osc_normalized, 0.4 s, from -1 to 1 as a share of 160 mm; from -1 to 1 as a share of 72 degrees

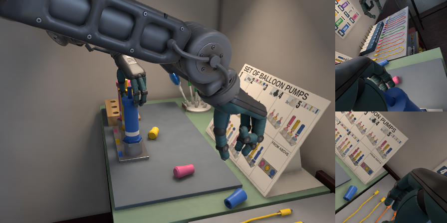R 524 -489 1010, -1 1 -100, 96 27 -1, 26, tips 15 26 125, 24 67 126, 6 68 125, -10 40 66. L 398 -62 972, 0 0 -100, -45 89 0, 59, tips 15 -10 124, 24 -83 125, 6 -84 125, -10 -41 66. Base. Camera 280 -912 1285, 25 89 -38, 96 -27 -1

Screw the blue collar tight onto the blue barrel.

[0.000, 0.000, 0.000, 0.000, 0.000, 0.000, 0.45, 0.000, 0.000, 0.000, 0.000, 0.000, 0.000, 0.000, 0.000, 0.000, 0.000, 0.000, 0.000, 0.008, 0.008, 0.002, -0.004, 0.002, 0.546, -0.23, 0.000, 0.000, 0.000, 0.000, 0.000, 0.000, 0.000, 0.000, 0.000, 0.000, 0.000, 0.000, 0.000, 0.000, 0.000]
